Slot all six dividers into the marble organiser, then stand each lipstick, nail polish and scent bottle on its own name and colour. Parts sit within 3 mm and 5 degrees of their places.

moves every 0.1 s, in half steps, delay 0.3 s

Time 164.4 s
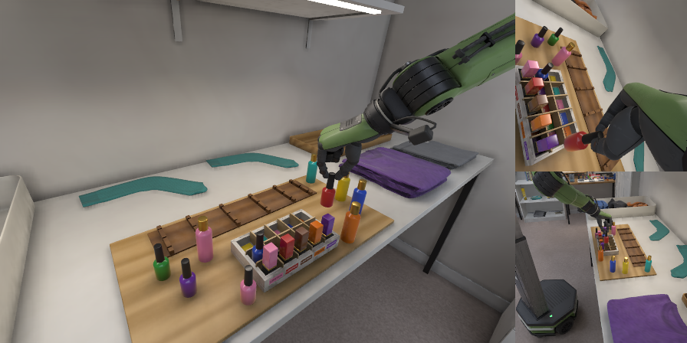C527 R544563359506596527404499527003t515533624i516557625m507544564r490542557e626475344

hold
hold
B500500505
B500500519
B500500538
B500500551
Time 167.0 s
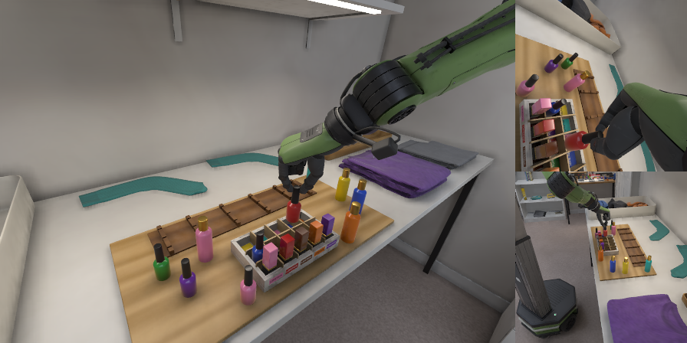C527 R523567348505596528402499522003t515533624i516557625m507545562r489543556e609486341

R500536500500496500500
R502534499500496500500
R500532500500496500500
R500532500500496500500
R500528500
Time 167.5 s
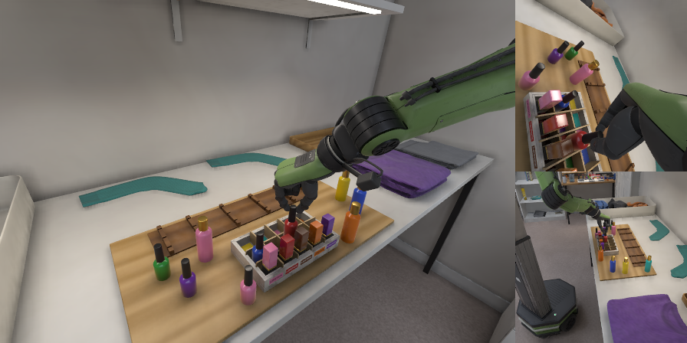C527 R523578348507596527403500525003t515533624i516557625m507545562r489543556e609497331

R500518500
hold
hold
hold
hold
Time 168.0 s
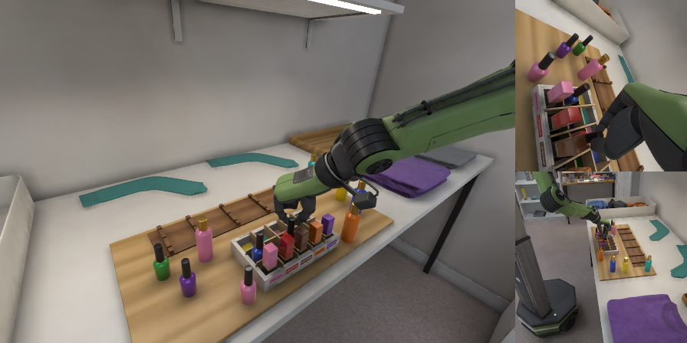C527 R523585348506596527402500522003t515533624i516557625m507545562r489543556e608502326

hold
Rt501507498i501494498
Rt499500500i500499500
Rt500498500i500501500
Rt500497500i500502500
Rt501497500i500503500
hold
Rt500499500i499503500m500500501r500499501
Rt500501500m500499505r500498505
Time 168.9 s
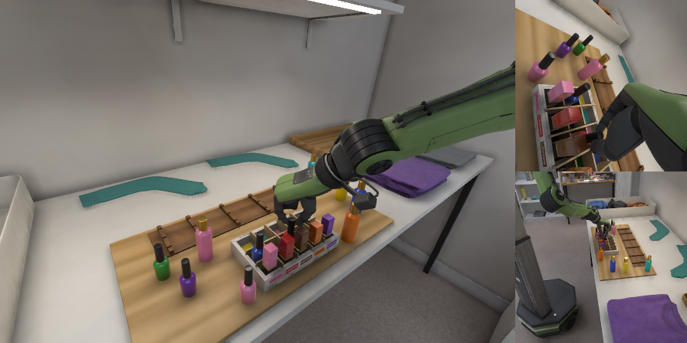C527 R523585348506596527403500522008t515530624i516560626m507545562r489543556e608502326

R499492498m500499504
R499478498i500501500m499499507r501499505
R496464493m499500503r501499505
R487460482503496501500r501499505
R475466462503490501500m500500502
R461480439503484501500
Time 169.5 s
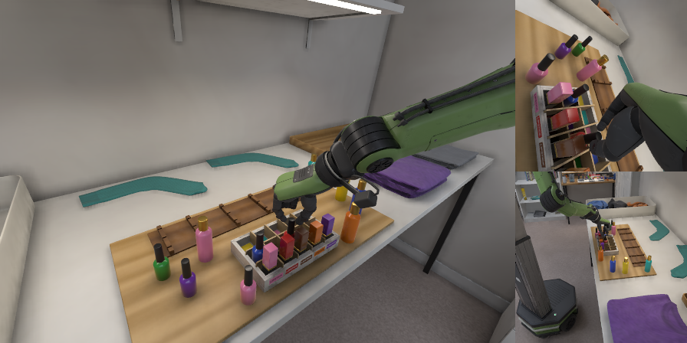C527 R523583348506596527403500522009t516530624i515563626m506544568r490541562e609500328

R449494423503484501500
R442504416500486500500m500500502
R442512416497490499500m500500502
R446518423495490499500m500500502
R456522435496490498500m500500502
